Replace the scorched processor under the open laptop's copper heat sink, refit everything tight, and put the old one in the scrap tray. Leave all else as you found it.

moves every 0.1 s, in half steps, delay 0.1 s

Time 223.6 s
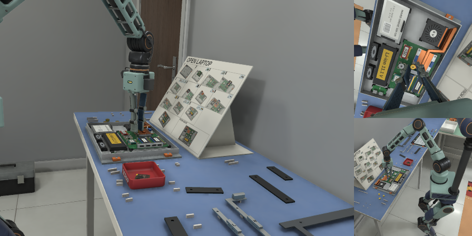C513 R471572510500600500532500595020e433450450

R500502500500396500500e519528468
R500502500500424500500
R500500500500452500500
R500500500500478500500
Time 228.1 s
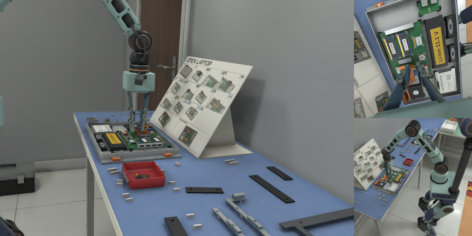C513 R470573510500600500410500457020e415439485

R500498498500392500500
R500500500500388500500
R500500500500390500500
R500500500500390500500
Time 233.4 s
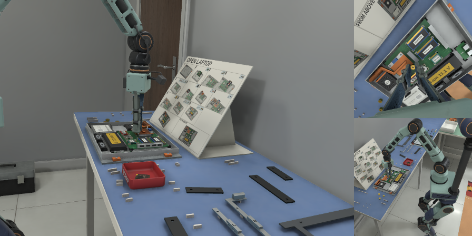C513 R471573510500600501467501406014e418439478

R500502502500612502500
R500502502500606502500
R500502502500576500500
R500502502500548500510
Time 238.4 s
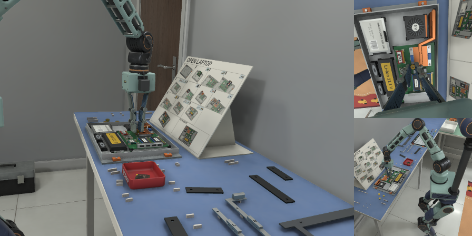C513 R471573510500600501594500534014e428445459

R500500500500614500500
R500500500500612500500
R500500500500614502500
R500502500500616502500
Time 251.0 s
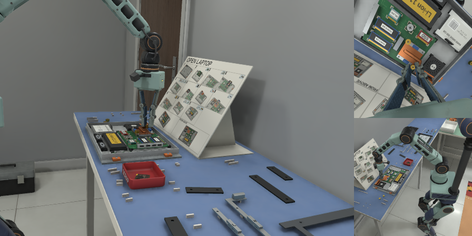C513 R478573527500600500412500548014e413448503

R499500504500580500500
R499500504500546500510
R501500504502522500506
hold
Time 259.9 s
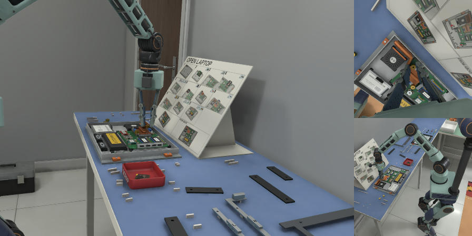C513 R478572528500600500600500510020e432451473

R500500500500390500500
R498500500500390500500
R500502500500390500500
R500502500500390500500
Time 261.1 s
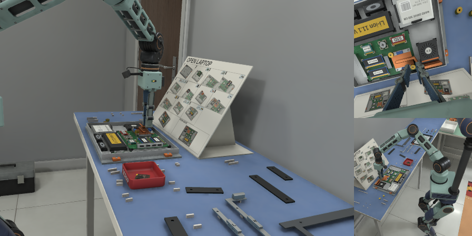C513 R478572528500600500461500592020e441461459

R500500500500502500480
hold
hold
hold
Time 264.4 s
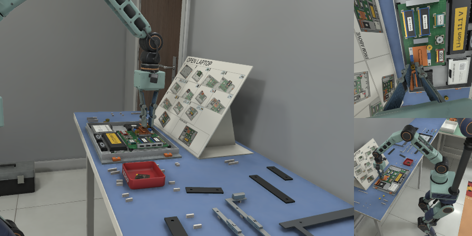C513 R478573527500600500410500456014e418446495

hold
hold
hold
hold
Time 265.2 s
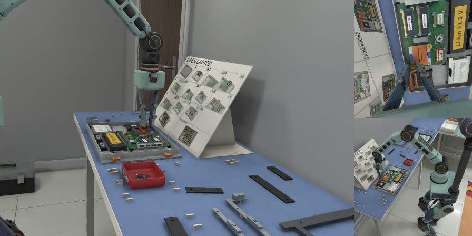C513 R478572528500600500426500433020e419446493

R500500500500390500500
R500500500500388500500
R500500500500390500500e522504462
R500500500500392500500
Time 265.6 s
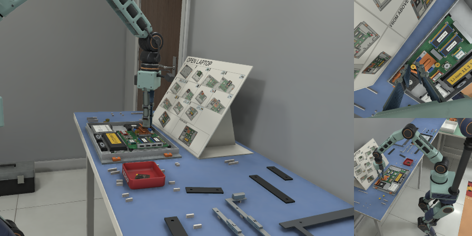C513 R478572528500600500499500400020e424447486

R500500500500388500500
R500500500500388500500
R500500500500388500500
R500500500500390500500
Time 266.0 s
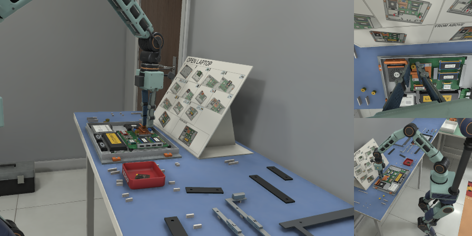C513 R478572528500600500574500432020e428448479

R500500500500388500500
R500500500500388500500e521514466
R500500500500388498500
R500502500500388498500
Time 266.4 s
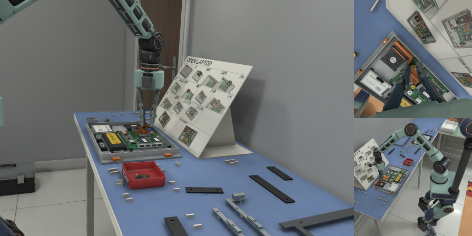C513 R478572528500600500600500509020e432451472

R498500500498388500500
R500500500498390500500e521522468
R500500500500390500500
R500500498500390500500
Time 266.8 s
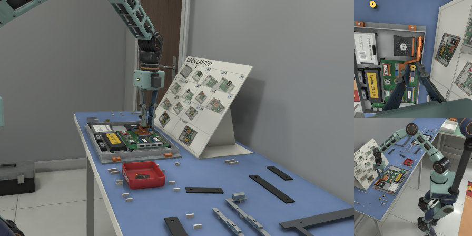C513 R478572528500600500568500573020e435454468

R500500500500388500500
R500502500500392500500
R500502500500396500500
R500502500500422500500
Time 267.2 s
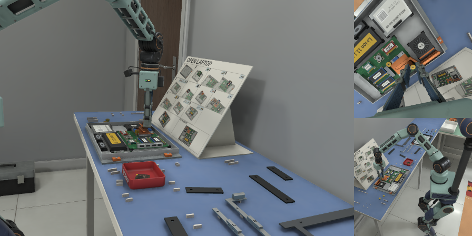C513 R478572528500600500483500598020e440460461

R500502500500452500500
R500502500500478500500
R500500500
hold
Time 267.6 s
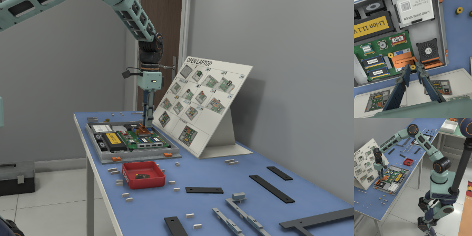C513 R478572528500600500461500592020e441461460

R500500500500502500480
hold
hold
hold
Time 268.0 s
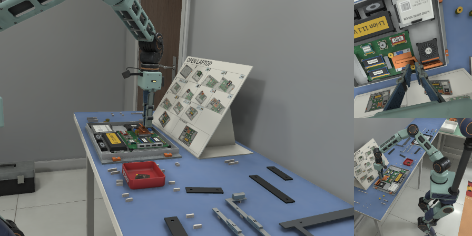C513 R478572528500600500461500592015e441461460

hold
hold
hold
hold
R500500500500546500500e497494505
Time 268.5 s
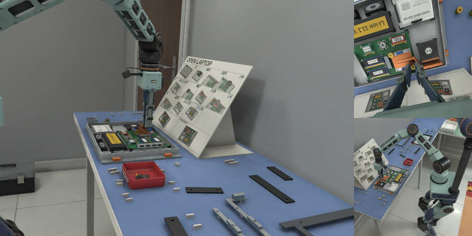C513 R478572528500600500461500592014e441461460

R500500500500592500500
R500500500500608500500
R500500500500610500500
R500500500500610500500
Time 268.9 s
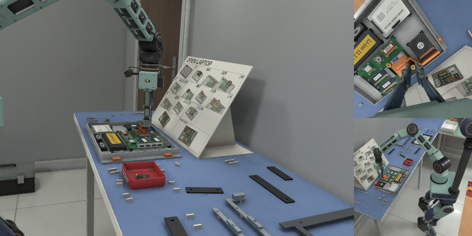C513 R478573528500600500515500599014e439458463

R500500500500610500500
R500500500500612500500e483482525
R500500500500610500500
R500500500500608500500
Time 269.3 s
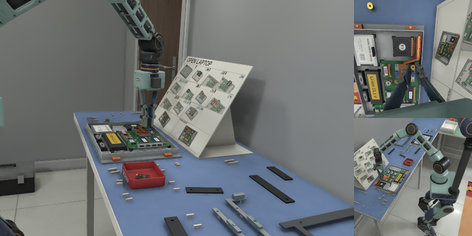C513 R478573528500600500589500546014e434453470

R500500500500608500500
R500500500500612500500
R500500500500610500500
R500500500500612500500
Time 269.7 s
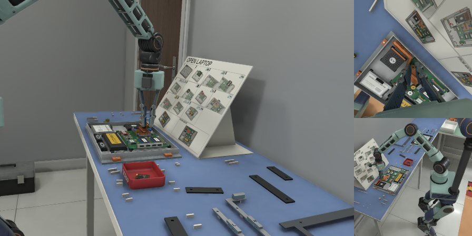C513 R478573528500600500594500466014e429449477

R498500500502612500500e483490525
R498500501502610500500
R498500501500610502500
R498500501500610502500
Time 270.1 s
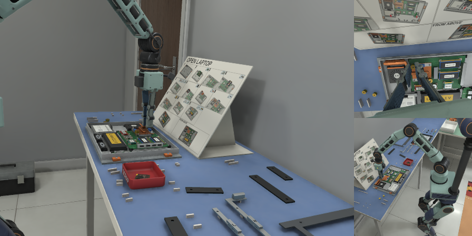C513 R478573528500600500538500407014e425447484

R498500501502610500500
R498500501502610500500
R498500501502612500500
R497500503501612502500e485500527
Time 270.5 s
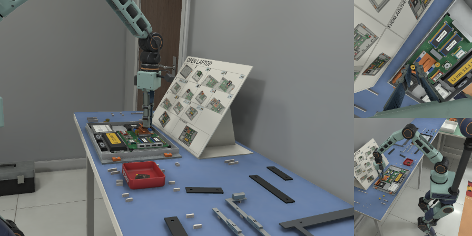C513 R478573527500600500457500410014e421446491

R499500504501604502500
R499500504500578500500
R499500504500546500510
R499500504500522500506
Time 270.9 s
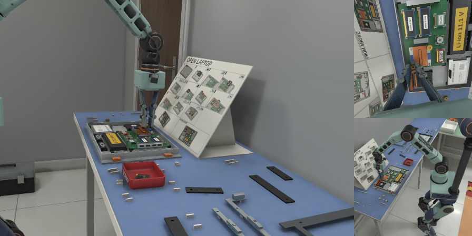C513 R478573527500600500412500452014e418447495

R500500500500506500500
hold
hold
hold
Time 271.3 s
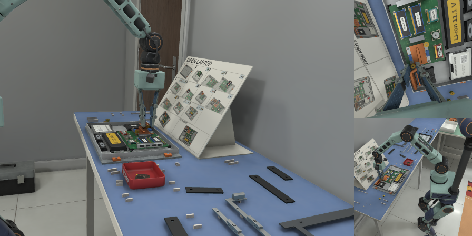C513 R478573528500600500408500461020e418447495

R500500500500454500500
R500498500500408500500
R500496498500388500500
R500498500500388500500
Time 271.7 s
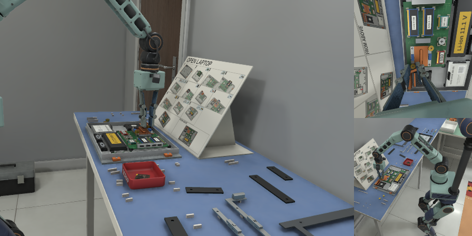C513 R478572528500600500433500426020e420446491

R500500500500390500500e522502464
R500500500500388498500
R500500500500390498500
R500500500498388500500
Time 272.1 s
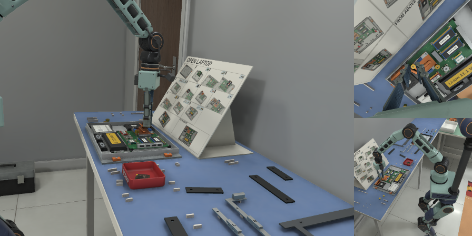C513 R478572528500600500510500400020e425447484

R500502500498388500500
R500500500500390500500
R500500498500392500500e524512463
R500500498500388500500
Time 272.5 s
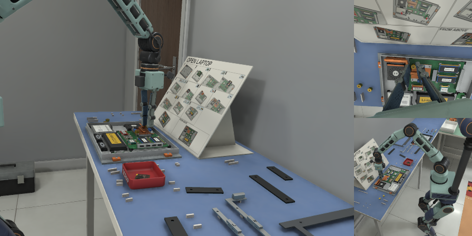C513 R478572528500600500581500441020e429449477

R500502500500388500500
R500500502500392500500
R500500500500388500500
R500500498498388500500
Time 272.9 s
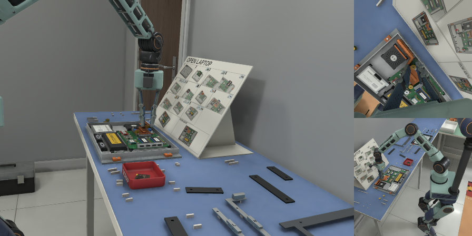C513 R478572528500600500600500509020e432451472

R498500500498390500500
R500502502500392500500e521524468
R500502500500390500500
R500500498500390500500
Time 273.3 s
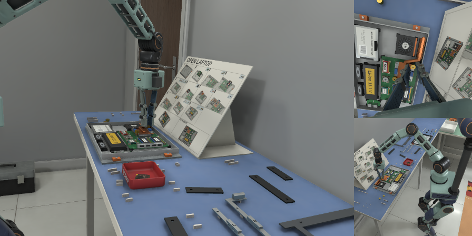C513 R478572528500600500551500586020e437457465

R500500500500388500500
R500504500500396500500
R500504500500422500500
R500502500500454500480
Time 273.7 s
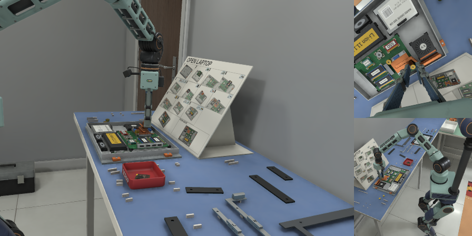C513 R478572528500600500482500598020e440460461

R500502500500478500500
hold
hold
hold
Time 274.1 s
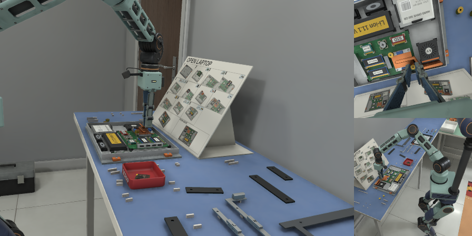C513 R478573528500600500461500592014e441461460

hold
hold
hold
R500500500500548500500e497494503
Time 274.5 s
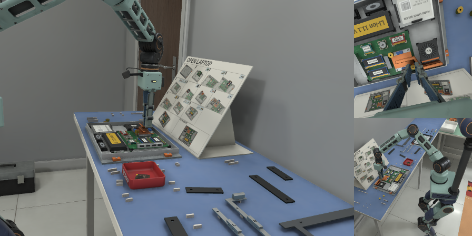C513 R478573528500600500461500592014e441461460

R500500500500596500500
R500500500502612500500
R500500500502614500500
R500500500502616500500
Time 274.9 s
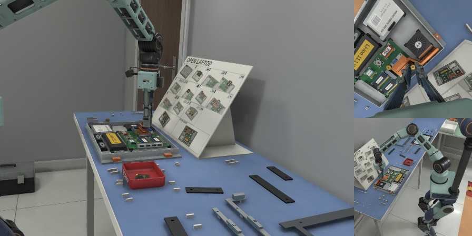C513 R478573528500600500537500593014e438457465

R500500502502612500500
R500500502502616500500
R500500502500614500500e483484525
R500500502500612500500
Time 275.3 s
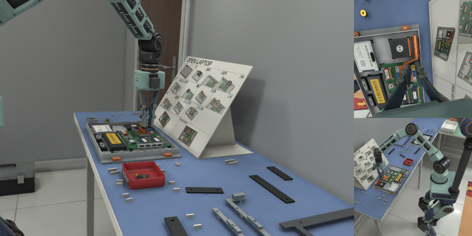C513 R478573528500600500594500533014e434452470

R500500502500612500500
R500500502502612500500
R500500502502612500500
R500500500500612502500
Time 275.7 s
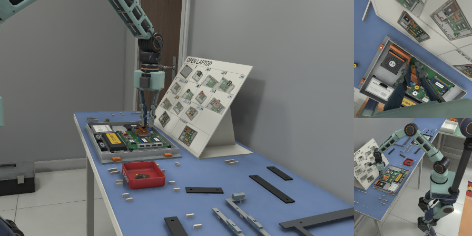C513 R478573528500600500587500451014e429449477

R498500500502614500500
R498500500502616500500
R498500501502614500500
R498500501500612502500e485498527
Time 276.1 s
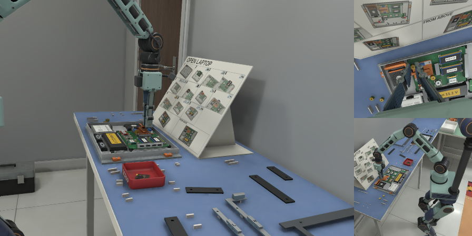C513 R478573528500600500520500402014e425447485

R498500501501612502500
R498500501502614500500
R498500501500610500500
R499500504500582500500
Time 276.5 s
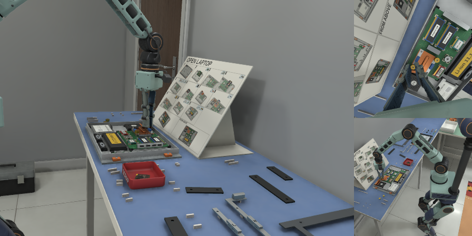C513 R478573527500600500441500419014e421446491

R499500504500550500500
R500500502502524500500
hold
hold
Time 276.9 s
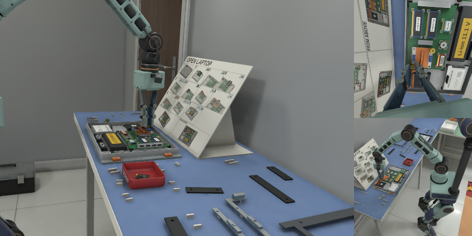C513 R478573527500600500424500434014e420446493

R500500502500500500510
R500500502500500500508
hold
hold
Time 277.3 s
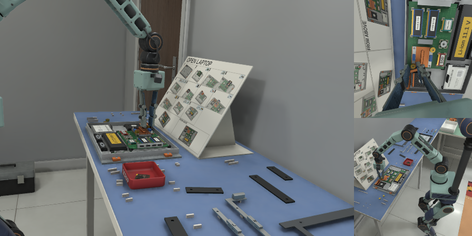C513 R478573528500600500424500435022e419446493

hold
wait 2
R498488501500484500500
R493474504500464500500
R471470517500436500500
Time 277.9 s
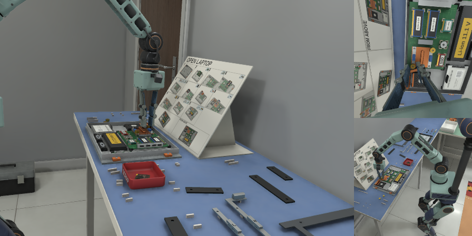C513 R477571528500600500430500429022e419445491

R446476534500414500500
R425486545498406500500
R415494550498406500500
R412498552500404500500e484486498
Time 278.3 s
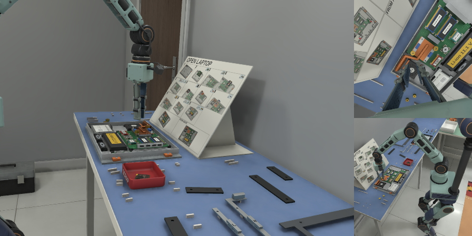C513 R467567534500600500477500403022e415441490

R412500552500402500500e490490498
R414502554500402500500
R412506554500402502500
R422516546500402502500
